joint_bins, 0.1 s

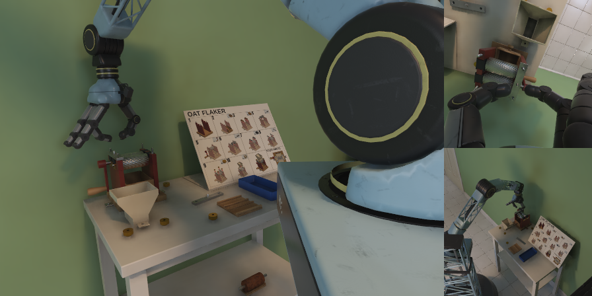R joints 55 40 18 85 -13 57 -88, 609 -515 1006, -1 0 -100, 59 81 0, 23, tips 0 -25 157, 30 123 159, 0 22 160, -30 121 160. Torso joints 506. Base. Camera 216 295 1155, 9 -97 -22, -100 -9 -4

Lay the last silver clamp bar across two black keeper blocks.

129 120 124 144 132 119 141 32 128 127 128 128 128 128 128 129 128 128 128 128 128 128 128 128
